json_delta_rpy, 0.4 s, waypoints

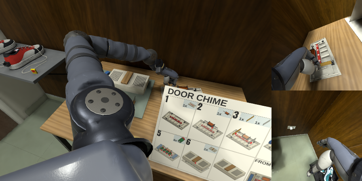R 631 -226 1122, 0 0 -100, 100 0 0, 96, tips 15 -12 123, 21 106 124, 4 106 125, -13 107 122, -28 104 102. L 444 487 827, 4 -19 -98, -97 24 -9, 0, tips 15 -40 123, 17 -50 125, 6 -45 63, -10 -43 56, -22 -41 51. Head 69 45. Camera 80 76 1331, 25 66 -71, 93 -36 0

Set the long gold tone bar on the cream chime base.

{"right": {"position": {"x": -0.1, "y": -0.1, "z": 0.0}}, "left": {"position": {"x": 1.5, "y": -1.8, "z": -1.9}, "rotation": {"roll": 0.5, "pitch": -0.2, "yaw": 2.7}, "thumb": {"thumb_x": 4.1, "thumb_y": -25.4, "thumb_z": -12.4}, "index": {"index_x": 5.3, "index_y": 26.4, "index_z": -14.4}, "middle": {"middle_x": 0.0, "middle_y": 0.0, "middle_z": -0.1}, "ring": {"ring_x": -0.5, "ring_y": 0.5, "ring_z": 0.4}, "little": {"little_x": 0.6, "little_y": 0.4, "little_z": 0.3}}, "head": {"pan": -0.1, "tilt": 0.0}}
